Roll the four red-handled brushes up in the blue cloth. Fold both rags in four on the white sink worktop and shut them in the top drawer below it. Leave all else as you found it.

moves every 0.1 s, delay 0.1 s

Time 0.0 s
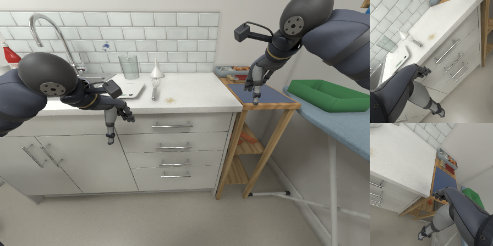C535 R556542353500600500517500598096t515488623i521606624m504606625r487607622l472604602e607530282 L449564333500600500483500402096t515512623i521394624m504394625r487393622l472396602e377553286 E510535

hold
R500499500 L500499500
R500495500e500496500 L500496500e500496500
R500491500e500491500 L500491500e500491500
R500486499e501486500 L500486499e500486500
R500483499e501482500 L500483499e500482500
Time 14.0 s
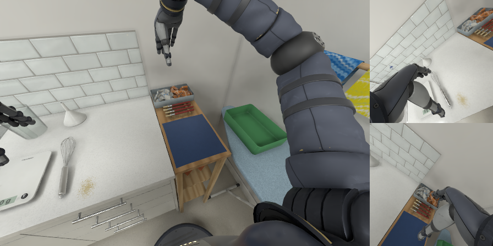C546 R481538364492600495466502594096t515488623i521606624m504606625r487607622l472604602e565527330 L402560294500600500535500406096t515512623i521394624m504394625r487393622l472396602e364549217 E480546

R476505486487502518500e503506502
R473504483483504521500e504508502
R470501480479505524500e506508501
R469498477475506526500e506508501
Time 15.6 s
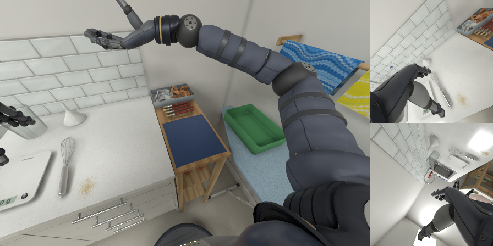C546 R450508357426434512433572482096t515488623i521606624m504606625r487607622l472604602e575544332 L402560294500600500535500406096t515512623i521394624m504394625r487393622l472396602e364549217 E480546

R524524553431511524500
R526537551433513524500
R527548546435514524500e508512498 Le500500500
R529555539438515524500e509510498
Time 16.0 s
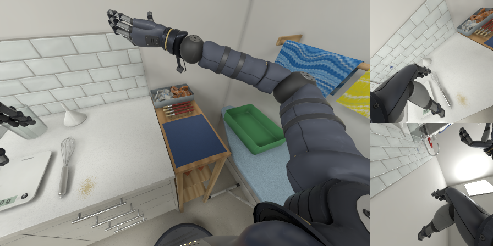C546 R461519382455464582412504453096t515488623i521606624m504606625r487607622l472604602e578550331 L402560294500600500535500406096t515512623i521394624m504394625r487393622l472396602e364549217 E480546

R530560530442517524500e507509498
R529564520446519522500e508511497
R529564512450520520500e508508497
R528562504454520518500e507507497
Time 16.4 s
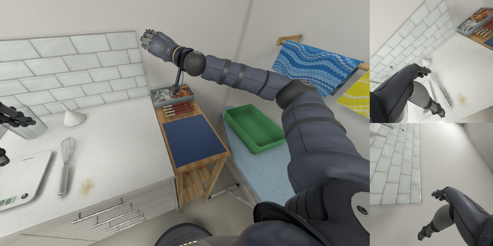C546 R476551396480541589417445507096t515488623i521606624m504606625r487607622l472604602e582555329 L402560294500600500535500406096t515512623i521394624m504394625r487393622l472396602e364549217 E480546

R527558498459521516500e507506497
R525553493464521513500e504505498
R522547490469520510500e504505498
R520540488473518508500e503507498
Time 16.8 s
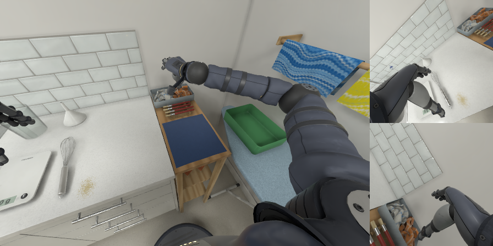C546 R486574395488579560437447557096t515488623i521606624m504606625r487607622l472604602e585557328 L402559294500600500535500406096t515512623i521394624m504394625r487393622l472396602e364549217 E480546

R518534487477516506500e504504498
R515527488482514504500
R512520490487511503500
R508513493491508502500
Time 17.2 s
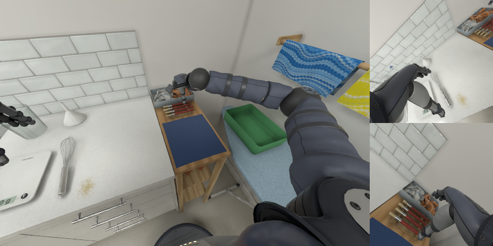C546 R494590388491594533459466585096t515488623i521606624m504606625r487607622l472604602e586559328 L402560294500600500535500406096t515512623i521394624m504394625r487393622l472396602e364549217 E480546

R504507496494505501500
R501503498
hold
hold
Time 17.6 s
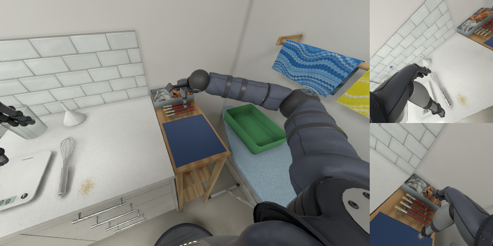C546 R496594386491597524468474591096t515488623i521606624m504606625r487607622l472604602e586561327 L402559294500600500535500406096t515512623i521394624m504394625r487393622l472396602e364549217 E480546

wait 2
Ri501500500r500494501l500499501
Ri502500500m501500500r500467498l502482507
Rm502500500r502439474l505451500
Ri502500500r502446453l507438474
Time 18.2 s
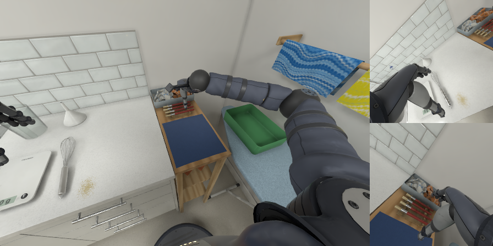C546 R496594386491597524467474591096t515488623i523605624m505606625r487582622l473592608e586560327 L402560294500600500535500406096t515512623i521394624m504394625r487393622l472396602e364549217 E480546

Rr504472453l505458452
Rr501494474l503486463
Rr500499492l500502483
Rr500500498l500501495
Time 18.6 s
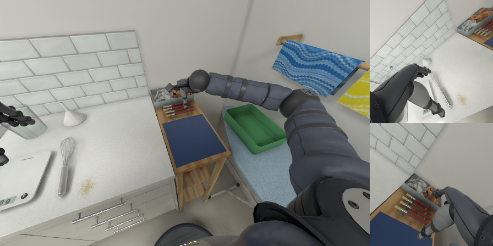C546 R496594386491597524467474591096t515488623i524605624m506606625r490540571l478537566e586560327 L402559294500600500535500406096t515512623i521394624m504394625r487393622l472396602e364549217 E480546

R500501500t500507501i500490501m500492500r500501496l501501496
R500503500t500512501i500485501m500488500
R500505501t500512501i500487500m500488500
R500505501501500500500t500512500i500489500m500488500
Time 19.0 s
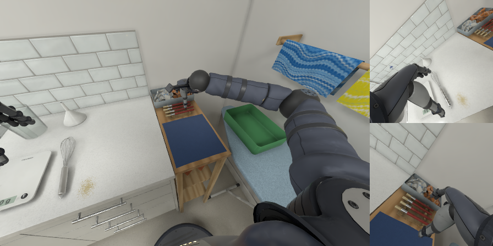C546 R496595386491597524467474591087t515495624i524595626m506599625r490540567l479539560e586561327 L402559294500600500535500406096t515512623i521394624m504394625r487393622l472396602e364549217 E480546

R500506501t500513500i500488500m500488500
R500506501t500512500i500488500m500488500
R499506502t500512500i500488500m500488500
R499507502t500511500i500488500m501488500
